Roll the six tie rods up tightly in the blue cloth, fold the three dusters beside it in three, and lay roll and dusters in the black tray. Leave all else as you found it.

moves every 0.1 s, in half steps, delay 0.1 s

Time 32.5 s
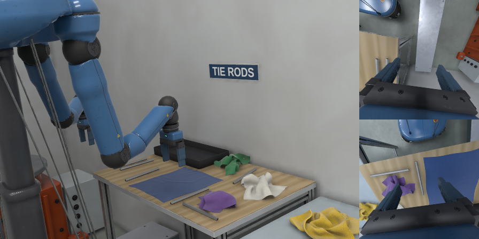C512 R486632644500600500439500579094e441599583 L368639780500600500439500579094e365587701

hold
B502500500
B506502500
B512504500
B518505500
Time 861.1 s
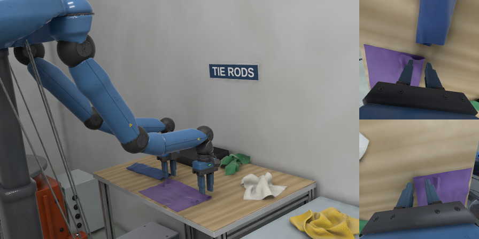C512 R515665643496600497421495439032e457591596 L477665697496600497579505561032e407585673

hold
hold
hold
R500512500 L503512499
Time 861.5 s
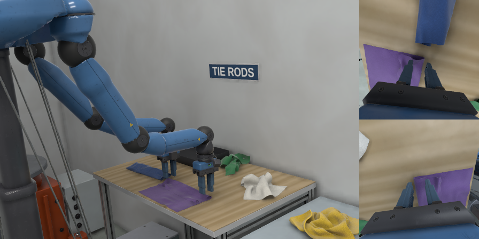C512 R515665643496600497421495439032e457591596 L477665697496600497579505561032e407585672

R503524503 L504524500
R505526504 L506526501
R503522503 L505522502
R501516503 L502518501
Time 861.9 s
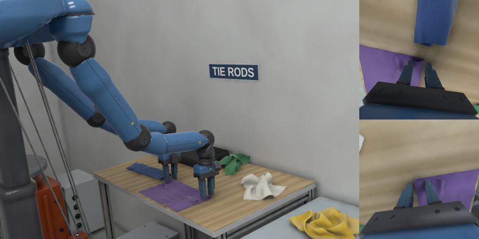C512 R516670644495600497421494439032e458590597 L478670697496600497579505561032e410583673

R499510502500500500495 L500512500500500500495
R496506498 L496504498
R495504496500500500491 L495504496500500500490
L495504496
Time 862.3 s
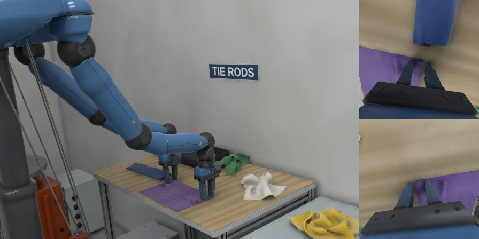C512 R516672644496600497421494439027e459589598 L478672697495600497579505561032e412581674

R497504497500500500495 L496504498500500500491
L496504498
R495504496500500500495 L495504498500500500495
L495504498
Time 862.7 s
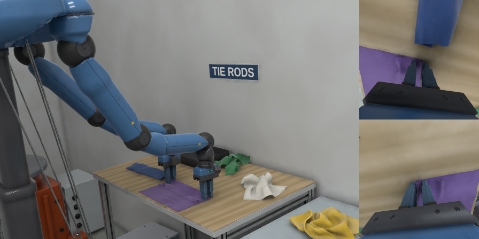C512 R515672644496600497421495439014e459590597 L477672697496600497579505561014e410582674

R494504495500500500496 L493504497500500500495
R494504495 L494504495
R494504495500500500496 L493504497499500502497
L493504497
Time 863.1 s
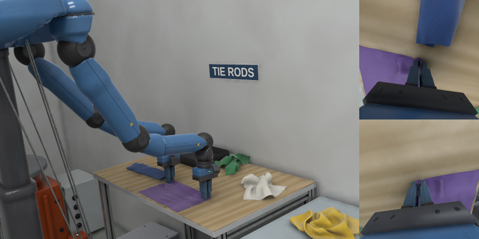C512 R514672643496600497421495439009e457591597 L477671696496600497579505561007e409584673

R495504496
R496504494 L493506497500500500500
R496504494 L491506496
R495504496
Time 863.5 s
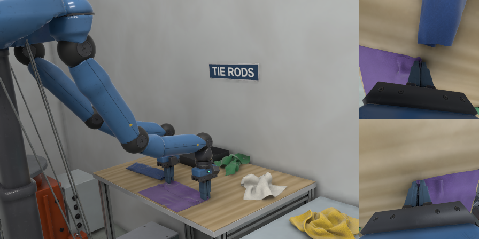C512 R514672643496600497421495439008e457591596 L476671696496600497579505561007e408584672

hold
hold
hold
hold
R505500502 L502502505
